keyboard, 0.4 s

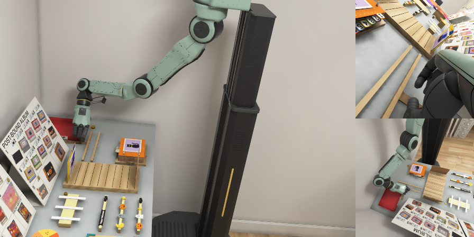R -342 1045 1701, -7 100 -6, 10 -5 -99, 11, tips 22 35 129, 23 78 131, 8 52 89, -13 48 80. Base. Camera 1071, 6 46 89, 99 -12 0

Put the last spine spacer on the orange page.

> f4
